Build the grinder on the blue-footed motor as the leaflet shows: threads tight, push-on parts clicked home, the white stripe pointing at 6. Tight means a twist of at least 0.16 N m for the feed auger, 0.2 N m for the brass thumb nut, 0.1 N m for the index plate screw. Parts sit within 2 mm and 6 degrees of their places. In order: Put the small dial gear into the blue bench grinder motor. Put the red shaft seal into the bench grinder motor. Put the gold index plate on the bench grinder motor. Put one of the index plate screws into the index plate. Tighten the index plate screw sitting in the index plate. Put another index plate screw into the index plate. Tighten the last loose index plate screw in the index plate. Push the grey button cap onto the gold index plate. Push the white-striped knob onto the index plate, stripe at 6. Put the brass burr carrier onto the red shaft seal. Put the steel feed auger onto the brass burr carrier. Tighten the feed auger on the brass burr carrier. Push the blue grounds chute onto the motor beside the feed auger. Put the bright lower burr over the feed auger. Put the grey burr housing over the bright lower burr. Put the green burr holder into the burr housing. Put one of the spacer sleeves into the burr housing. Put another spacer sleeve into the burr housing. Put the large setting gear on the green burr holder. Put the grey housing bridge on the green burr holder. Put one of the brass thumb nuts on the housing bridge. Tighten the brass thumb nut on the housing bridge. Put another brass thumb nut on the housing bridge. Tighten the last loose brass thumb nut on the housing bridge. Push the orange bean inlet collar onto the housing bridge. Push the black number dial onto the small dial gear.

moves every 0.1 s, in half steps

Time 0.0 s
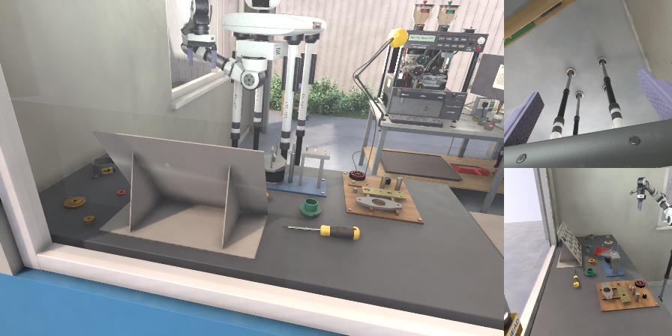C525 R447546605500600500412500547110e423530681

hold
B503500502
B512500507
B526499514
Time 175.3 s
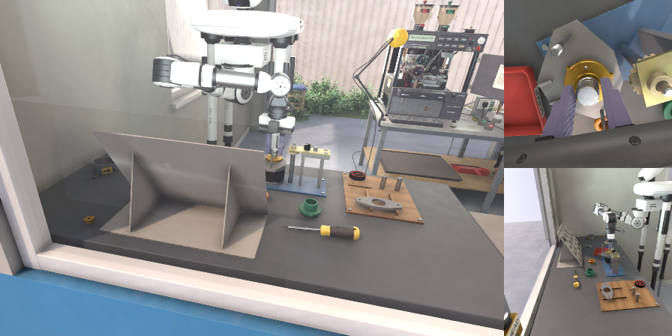C525 R522601499500600500597500476030e432539510

R500500500500376500500
R500502500500376500500
R500500500500378500500
R500500500500378500500
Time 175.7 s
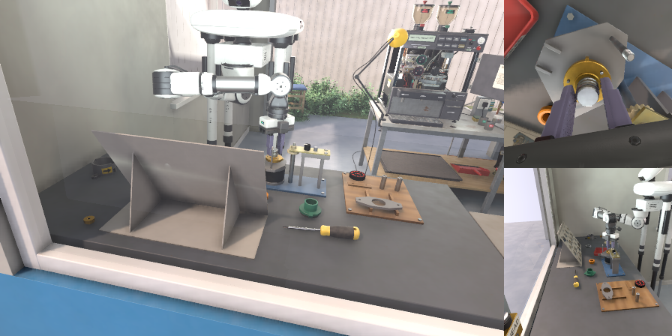C525 R522601499500600500581500559030e432548508

R500500500500376500500e499538492
R500502500500376500500
R500502500500376500500
R500500500500376500500e500500500
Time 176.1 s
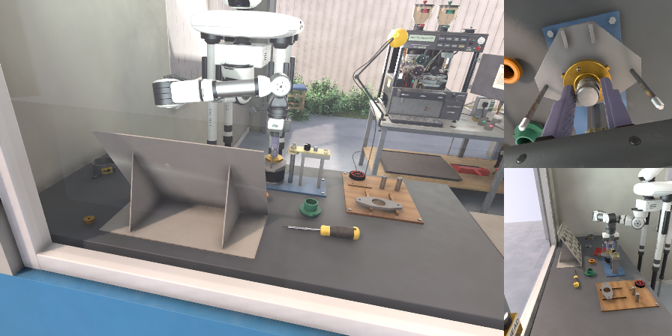C525 R522601499500600500507500600030e433555506

R500498500500376500500
R500498500500376500500
R500500500500376500500e500510498
R500502500500376500500e496490503
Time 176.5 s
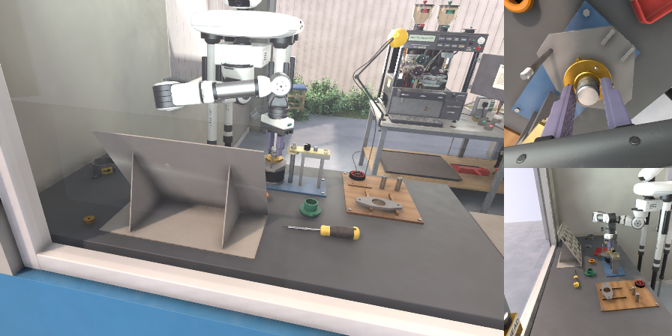C525 R522601499500600500428500569030e433556506

R500500500500376500500
R500500500500376500500e502502500
R500500500500378500500e498490502
R500500500500378500479
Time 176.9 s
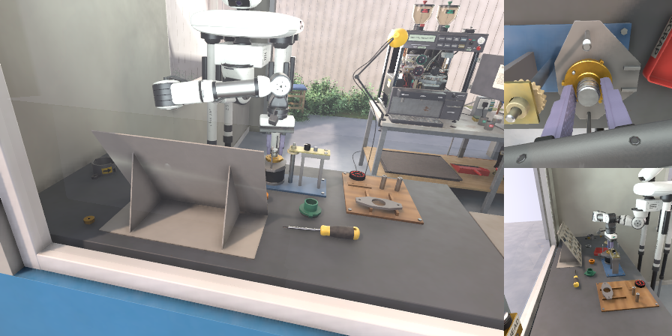C525 R522601499500600500400500500030e433555506

R500500500500376500500
R500500500500384500500e498490502
R500500500500424500500
Re497478505
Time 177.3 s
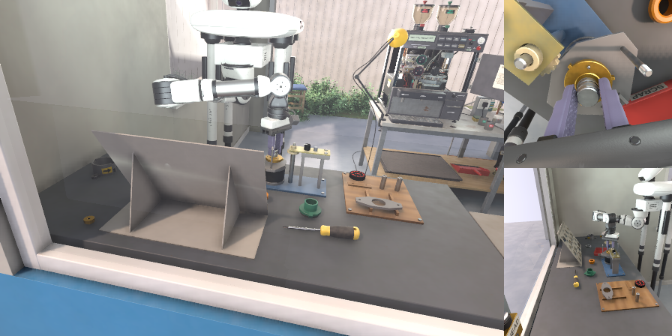C525 R522601499500600500435500424025e432554506

R500500500500494500500
hold
hold
hold
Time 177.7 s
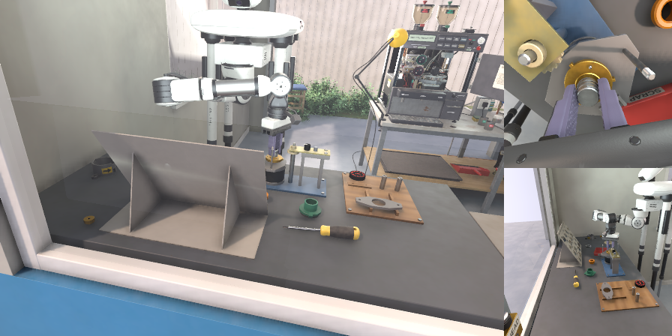C525 R522601499500600500437500423024e432553507

R500500500500546500500
R500500500500590500500
R500500500500612500500
R500500500500612500500
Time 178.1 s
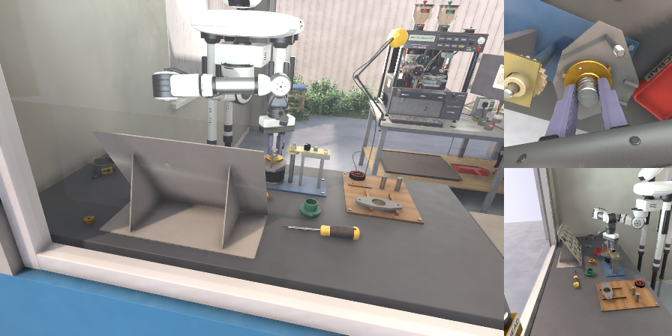C525 R522601499500600500407500462024e432549508

R500500500500614500500
R500498500500614500500
R500498500500614500500
R500498500500614500500
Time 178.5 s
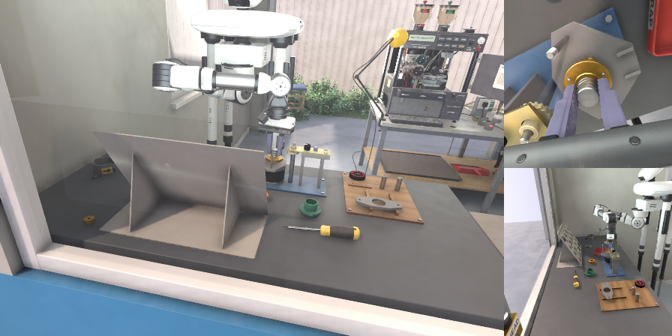C525 R522601499500600500413500549024e432542509

R500498500500614498500
R500498500500614498500
R500498500500614500500e503478507
R502498500500614500500e502494502
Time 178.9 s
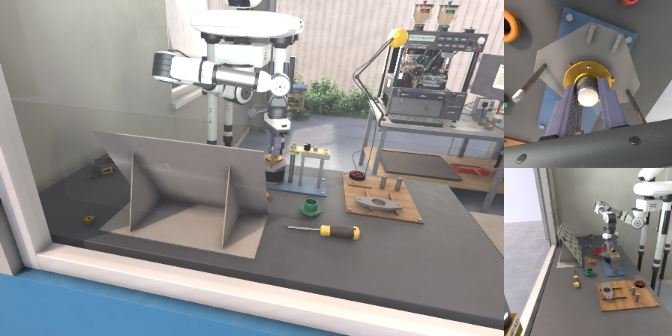C525 R522601499500600500475500597024e433535512

R502498500500614500500e500498500
R502498500500614500500e500502498
R502498500500614500500e500492502
R502498500500614500500e500498500
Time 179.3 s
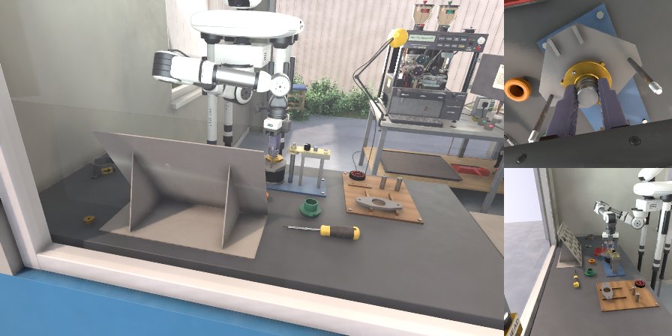C525 R522601499500600500552500585024e433534512

R502498500500614500500e500502498
R502498500500610500500
R500500500500478500500e500500500
hold
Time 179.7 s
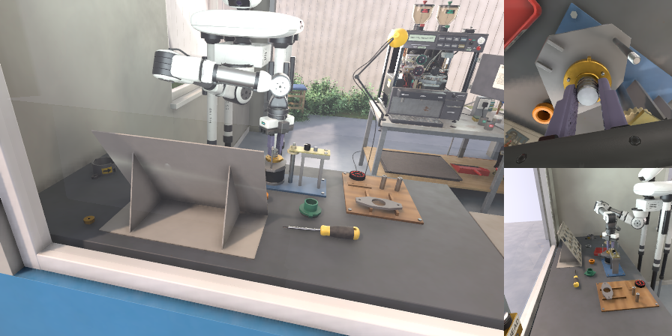C525 R522601499500600500575500567024e433534512

hold
hold
hold
R498500502500544500500e500504500
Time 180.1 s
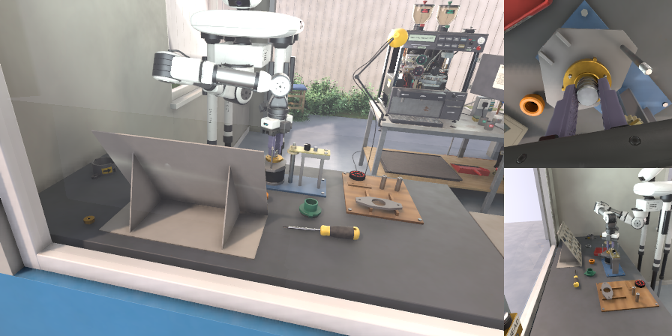C525 R522601499500600500570500571024e433535512

R498500500500592500500e498504500
R498500500500618500500e500496502
R498500500500612500510e500506498
R498500500500574500507
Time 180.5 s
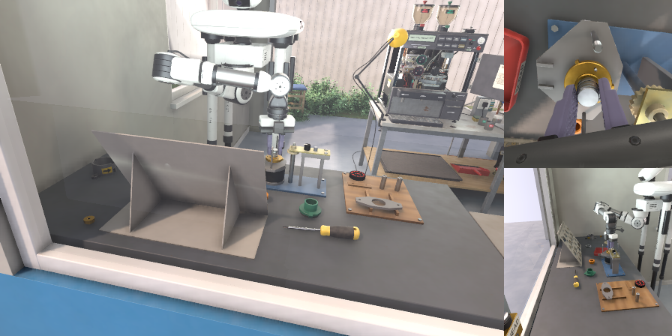C525 R522601499500600500600500505025e432535512

R498500498500532500500
hold
R500500500
hold
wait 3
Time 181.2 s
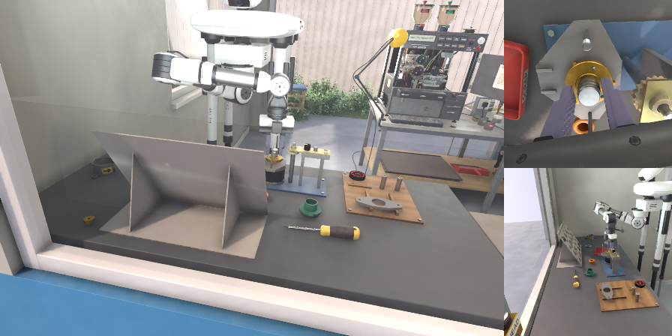C525 R522601499500600500600500498031e432536512

R500480500
R500460500
R500436500e502478510
R500426502e502478510
